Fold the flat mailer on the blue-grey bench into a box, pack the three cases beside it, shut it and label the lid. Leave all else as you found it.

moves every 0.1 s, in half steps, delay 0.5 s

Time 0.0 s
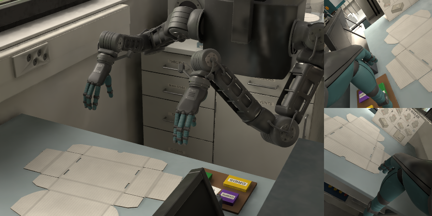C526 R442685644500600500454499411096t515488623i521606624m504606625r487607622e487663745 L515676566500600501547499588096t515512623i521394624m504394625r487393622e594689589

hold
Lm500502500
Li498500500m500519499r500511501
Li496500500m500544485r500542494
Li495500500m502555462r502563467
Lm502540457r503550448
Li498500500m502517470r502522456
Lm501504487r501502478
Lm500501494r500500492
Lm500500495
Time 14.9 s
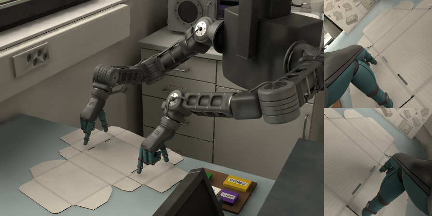C526 R437709623498600500453499412069t518489623i515603625m506544574r490540566e485687723 L490710578499600499579501561060t516505625i516404627m506456574r490460566e575636533

R526500460501448512500e493498482 L503502578487490515500t500487497i501512497m500500498r500500498e442514567
R526502462501448514500e490496469 L503506578485490515500t499499498i500500498m500500501r500501500e444524571
R524500463501448514500 L503504580487492515500t500496498i501504497m500500499r500500499e452542573
R526502462501448514500 L502510576487492513500t501490496i502510495m500500497r500500497e464566568
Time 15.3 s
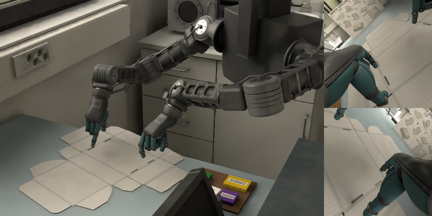C526 R442708614486599499494498400072t516488623i515605624m506544574r490540566e483686718 L489708595488599488574517566033t516487612i515421612m506456574r490460566e564636542

R526502462501448514500 L501528556485492513500t500503501i500498500m500500501r500500501e478582561
R524506465503450512500 L500548538485494515500t500507499i499493499m500500502r500500502e491584551
R516522473500464508500 L501554518489498513500e504574532
R509534483500480506500 L500546504492500508500t500504498e511558515
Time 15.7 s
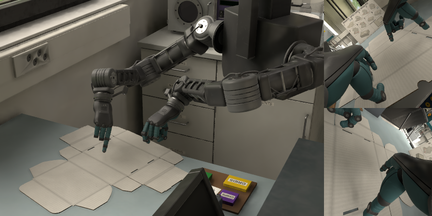C526 R447708607478597494528500404072t516488623i515605624m506544574r490540566e480685711 L490709610480596479567529568025t516480609i516425610m506456574r490460565e552642557

R506526494500492502500 L500526500i500499499e508532506
L500510500
R498502502500500500500
Ri501501500
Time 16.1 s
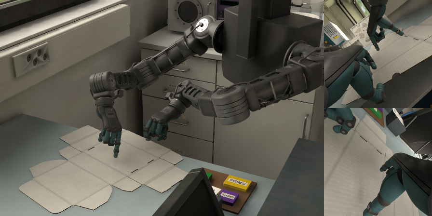C526 R451711599473595486560505420072t516488623i515605624m506544574r490540566e479685703 L489718618471590468560543567028t516483608i516423608m506456574r490460566e550658568

R500504500
R500512500
R500522502500500502500
R504532504
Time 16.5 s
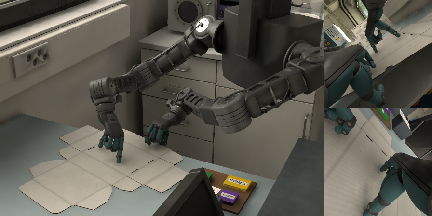C526 R451713598473595485561505421072t516488623i515606624m506544574r490540566e479686703 L489720618470590467560545566029t516484607i516422607m506456574r490460566e551663569

R508540506 L502500500498500500500
R511546509i503497502
R513548511i505496502
R515550513i507495503
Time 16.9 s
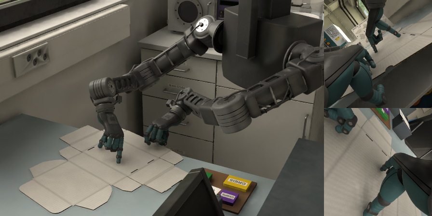C526 R451713598473595484562504421073t516488623i514607623m506544574r490540566e480686703 L489720618470590467560544566029t516484607i516422607m506456574r490460566e551662569

R517550513t504501501i507494504
Rt506501501i508493504
Rt507501501i509492504
Rt509500501i510491505
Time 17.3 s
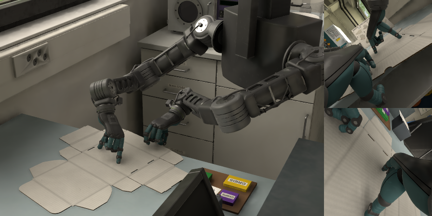C526 R452714599472594481561502421074t511487622i510609621m506544574r490540566e481687706 L489720618470589466560545566029t516484607i516422607m506456574r490460566e550662569

Rt510500501i511490505
Rt511500501i511489505 L508502502
R515550513t512501501i512489505 L502502494
R515554513t513502501i513489505 L493502486e509508485
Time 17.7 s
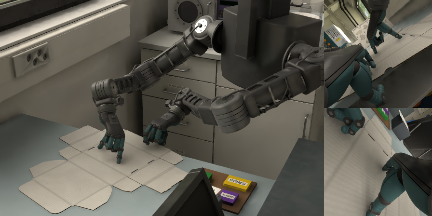C526 R452715599472594480560501420074t510487622i510609622m506544574r490540566e481687707 L488720618470589466560545566029t516484607i516422607m506456574r490460566e550662569

Ri514488505 L489500483e511514485
Rt514502501i514487505 L491500484e511512485
Ri515486506 L497496490e509508487
Rt515502501i516485506 L504488498e507506490
Rt516503501i516484506 L508484502504500496500e509506487
Rt516503502 L508484502508500494500e509508489
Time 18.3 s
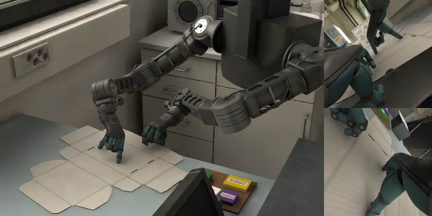C526 R452715599472594479561501421074t511487622i510609622m506544574r490540566e482688707 L486720615470589466560545566029t516484607i516422607m506456574r490460566e552664567

Rt516504502i515484506 L506482502e509508489
Rt515504502i515483506 L506480502e508506492
Rt514505502 L506474500492500506500e504506498
Ri515483506 L504468500483500515500t499497498e502508504
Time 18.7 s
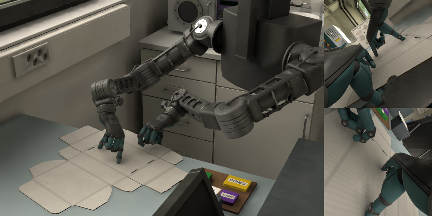C526 R452714599472594479561501421075t513486622i512608622m506544574r490540566e481688707 L484718613470589467560545566030t516484607i516422607m506456574r490460566e554666565

Rt514506502 L506466496481500517500e504510502
Ri515482506 L507466488485500513500e508510494
Rt515507502 L505470478492500506500e513510483
Ri516481505 L500476472t498497497e515502475
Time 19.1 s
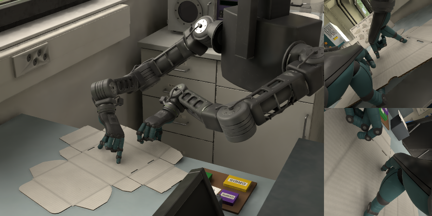C526 R452714598472594479561501420075t514486622i513607623m506544574r490540566e482688707 L483713612472591468561542567031t517486608i516422607m506456574r490460566e555667564

Ri516481506 L496484464504500496500t498497498e514492471
Rt515508503i516480506 L492490460508500494500e514488469
Ri516479506 L491498456508500494500
Ri516479506 L492506458508500492500
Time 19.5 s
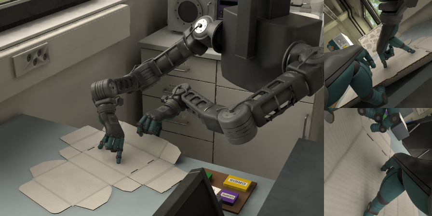C526 R452714598472594479561500420075t514486622i514607623m506544574r490540566e481688707 L482706609462582458555557561030t517485607i516422607m506456574r490460566e557670563

Ri516479506 L488514465510500491500
Rt515508503i516478506 L484522471511500489500t498500499
Ri515478506 L487528475511500489500
Rt515509503i515477506 L489530479511500489500t499501499
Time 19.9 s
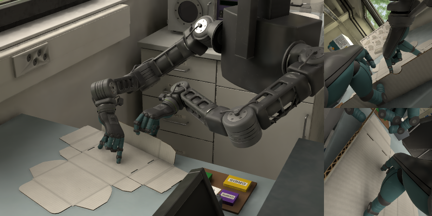C526 R451714598472594479560501420074t515486622i514607623m506544574r490540566e481688707 L479702601463584460557554562028t516483606i516422607m506456574r490460566e560668557

R519558519 L493532484511500489500
Ri515476506 L497528490509500489500t499502500e504500496
L502524492506500494500t500502500e502498496
Rt515510502 Lt501502500
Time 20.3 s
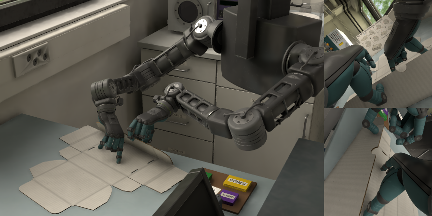C526 R451714598472594479561500420074t515487622i514608623m506544574r490540566e481688707 L475704594469589466560546566028t515482606i516422607m506456574r490460566e562669554

Ri515475506 Lt502502500
hold
Rt516511502i515474506 L508518496t503502500
Rt516511503 L508496498
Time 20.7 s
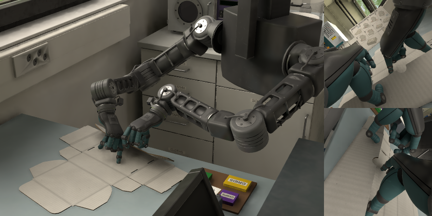C526 R451714598472594479560500420074t515487623i514608623m506544574r490540566e482687707 L472707591475593472563538568028t514483606i516422607m506456574r490460566e563668553

Ri514473506 L512468501500500498500t502506505i499495507
L520434505500506498500t502512514i499486517e499468482
Rt517512503i514473506 L533418512502516494500t499519516i499486516e506458470
Rt515512503i513472506 L555442513503532484500e529468452
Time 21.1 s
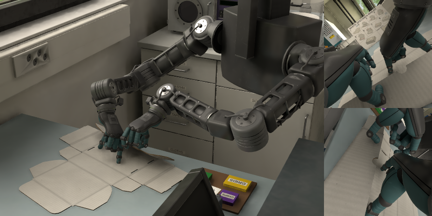C526 R451714598472594479560500420074t515486622i514608623m506544574r490540566e481688707 L472707591475593473563537569029t514483607i516422607m506456574r490460566e563668553

L573476514507546478500t499506504i500496502e553480439
Rt513513503 L581494511506552474500t499499501e564484434
Ri512471506 L581500511506554474500e567486442
L579502513506554474500e567486448
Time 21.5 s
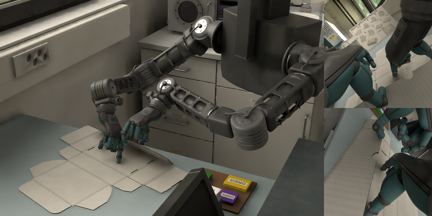C526 R451714598472594479561500420074t516486623i515607623m506544574r490540566e481688707 L475694591475593474567536565050t517498621i515408623m506456574r490460566e563663549

Ri512470506 L579504513506554474500e567482452
Rt512514503 L577502512508554473500
Rt512514504 L577502512508554473500
Ri512469506 L577502512506554474500
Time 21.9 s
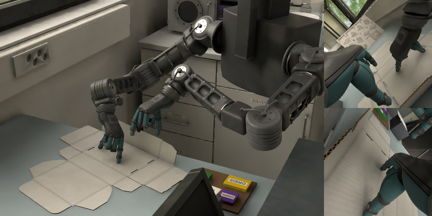C526 R451714598472594479560500420074t516486623i516607623m506544574r490540566e481688707 L489690592484598485591520537057t515503625i515404625m506456574r490460566e576659536

Rt511515504 L577506512506554474500t500506500i500494500
L576524502507550478500t500510498i501490498
Ri512468506 L576544492505544482500
Rt511515504 L563554484503530488500t500504499
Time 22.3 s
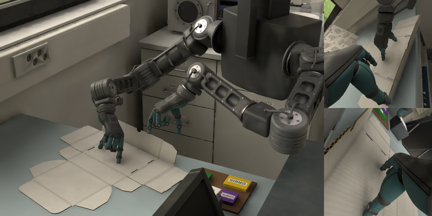C526 R451714598472594479560500420074t516486622i516607623m506544574r490540566e481688707 L502690593496600492600504503057t515502625i515404625m506456574r490460566e589656527

L543552483502518494500
L526534493
Ri511467506
hold
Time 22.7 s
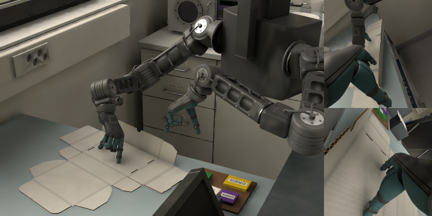C526 R451714598472594479560500420074t516487623i516607623m506544574r490540566e482688707 L517692593510599495593489465068t515510624i515398625m506456574r490460566e601655523

Rt510515504 L508504506
Ri511466506
L510504507
L513504509
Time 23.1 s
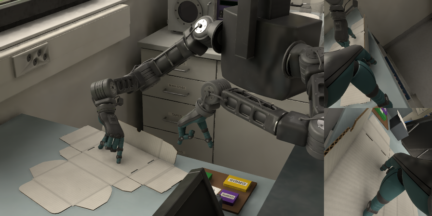C526 R451714598472594479560500420073t516487623i515607623m506544574r490540566e482688707 L524700590513599494588486455070t515512623i516398625m506456574r490460566e608657522

L515506511
L517506511
Rt510515503 L517506509
hold
Ri510467505 L510504507
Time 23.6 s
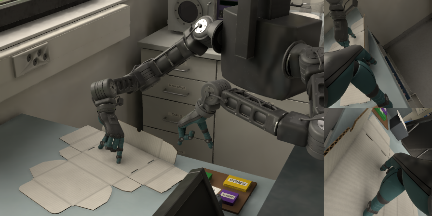C526 R451714598472594479560500420073t515487623i516606623m506544574r490540566e482688707 L524700590513599494588486455070t515512623i516398625m506456574r490460566e608657522

hold
hold
hold
Rt510516504
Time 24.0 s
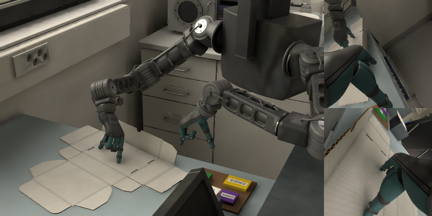C526 R452714598472594479560500420073t515487622i516606624m506544574r490540566e482688707 L525701590513599494588486455070t515512623i516398625m506456574r490460566e609657522

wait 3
Rt510517504
Le498490498
Ri510468505 Le498468492
Le495452490
Le495444490
Rt510516504 Le492442494
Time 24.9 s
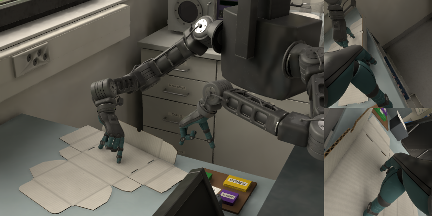C526 R452714598473594479560500420073t515487623i516605624m506544574r490540566e482688707 L525701591513599494588486455070t515512623i516398625m506456574r490460566e608658522

Rt510515504 Le492444496
Le494442496
Rt510514503e504506498 Le492440500
L510502507e490438503
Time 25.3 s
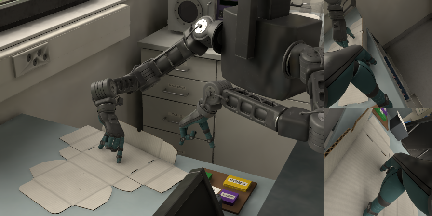C526 R452714598472594479560500420073t515487623i515606624m506544574r490540566e482688707 L525701591513599494588486455070t515512623i516398625m506456574r490460566e607649520

Le490440505
Le488442509
Rt510513503 Le489440511
Rt510512503 Le487438515
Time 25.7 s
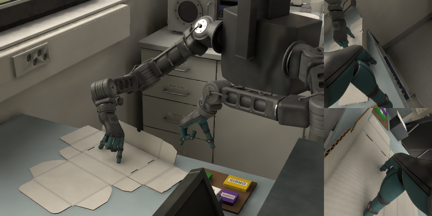C526 R452714598473594479560500420072t515487623i515606624m506544574r490540566e482688707 L525701590513599494588486455070t515512623i516398625m506456574r490460566e606636520

Rt509511503 Le489446515
hold
Ri510469505
Rt508512503
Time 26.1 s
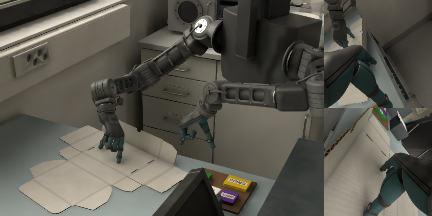C526 R452714598472594479560500420073t515487623i515606624m506544574r490540566e481688707 L525701590513599494588486455070t515512623i516398625m506456574r490460566e603623522

hold
hold
Rt508511503
Rt507511503
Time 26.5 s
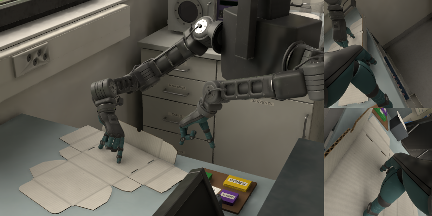C526 R452714598473594479560499420073t515487622i515605624m506544574r490540566e481688707 L525701590513599494588486455070t515512623i516398625m506456574r490460566e602616524

hold
L506510504
Rt507511503 L502522496
Rt506511503i510470505 L497534486
L493546476e494518496
L491546475e494516496
Rt505510502 L487530479e490510501
L485512483
L485500483
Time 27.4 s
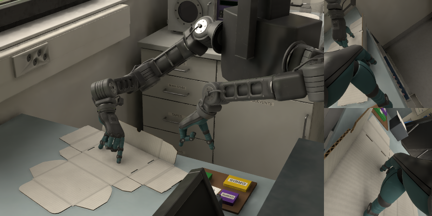C526 R452714598473594479560499420073t514487622i515605624m506544574r490540566e481688707 L524704589513599494588486455070t515512623i516398625m506456574r490460566e601618523

L485498485
Rt505509502 L481496483
L475496485
L469496490m500499501
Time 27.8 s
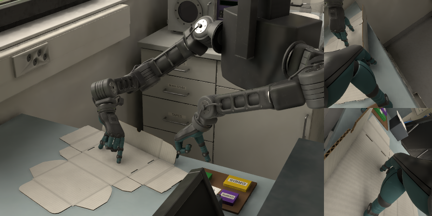C526 R452714598473594479560499420073t514486622i515605624m506544574r490540566e482688707 L520710583513599494588486455069t515512623i516398625m506457573r490460566e600621523

L464494498
L460494506i499494498e461500514
L461496516i499493497e459496516
L463496526i499492497e457498519
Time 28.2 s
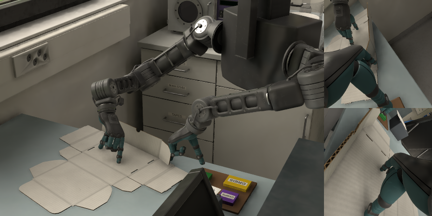C526 R452714598472594479560500420072t514488622i515606624m506544574r490540566e482688707 L514709578513599494588486455070t515512623i516398625m506457574r490460566e598621523

Rt505507502 L468498534m500501499e457498521
L474500542e457496523
L485502549i500495498e463498520
L495506550e469498518
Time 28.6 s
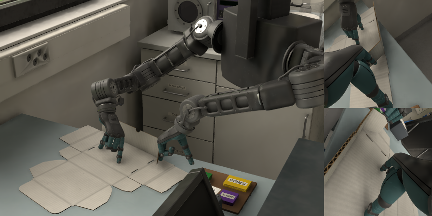C526 R452714598472594479560500420072t514488623i515606624m506544574r490540566e482688707 L504707577513599494588486455071t515512623i516398625m506456575r490460566e590621526

L503510548e473496518
L507510544i501498499
L510510537i501499500
L514510529i501499500
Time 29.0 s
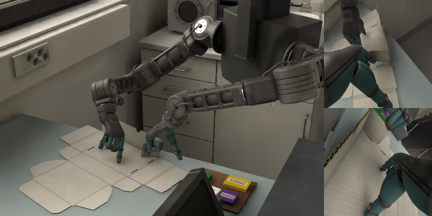C526 R452714598473594479560499420072t514487622i515605624m506544574r490540566e482688707 L496706585513599494588486455072t515512623i514393623m506457574r490460566e581621531

Rt505507501 L513506509
L509498477i501500500
L507492452
Rt505506501 L515496441i500501500
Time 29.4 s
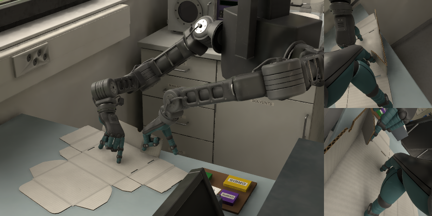C526 R452714598473594479560499420072t513487622i515605624m506544574r490540566e482688707 L495707592513599494588486455073t515512623i515393623m506457574r490460566e577620534

Rt505505501 L525500444t500490502i500510502e543502475
L533502454t500488501i499512501e543498477
L536500462500500500500t500487501i500511500e543500479
L534502464500500502500t500491497i500506498e541502482
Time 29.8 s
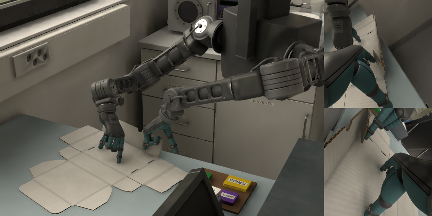C526 R452714598472594479560500420072t513487622i515606624m506544574r490540566e482688707 L495707590513599494588486455072t515512623i515393623m506457574r490460566e579621532

L522504463500500504500t500490491i500509488e537506484
L504506462502500508500t501487483i501512482e529510486
L488508465503498512500t501490486i501508486
L476508471501496514500t499495499i500504499r500500499
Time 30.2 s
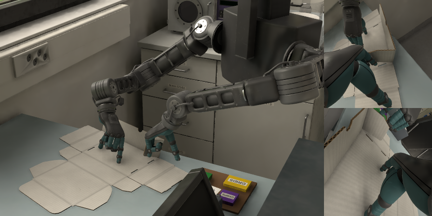C526 R452714598472594479560500420073t513487622i515606624m506544574r490540566e482688707 L499706578512599494588486455055t515502625i515407627m506457574r490460566e588621527

L471510478501496514500t500499497i500500498r501500500
L467510480501498514500t499496499i500505498m500500499r500500499
L469510480501498514500t501488495i502512494m500500497r500500497
L469508480501498514500t500501498i500499499m500500501r499500500
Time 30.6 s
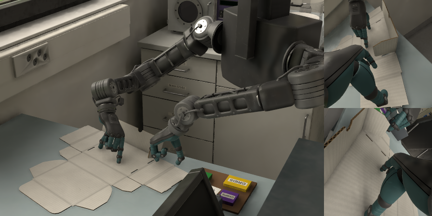C526 R452714598472594479560500420073t513487622i515605624m506544574r490540566e482688707 L499706568506600495589492455031t516485610i516422609m506457574r490460566e595623524

L469510480501498514500e488514503
L467510480501496514500r500500502e490514503
L469512478501496514500e490518503
L469512478501498516500i500499500e490520503
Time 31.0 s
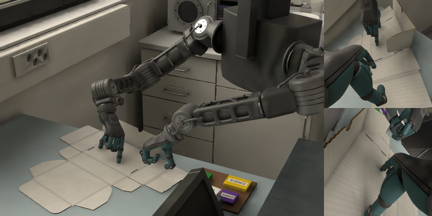C526 R452714598472594479560500420073t513487622i515605624m506544574r490540566e482688707 L491707562497600495590501457026t516482609i516425608m506457573r490460565e593627524

L473518482503498514500
L479530487503498510500
L490540495500498506500
L500538500
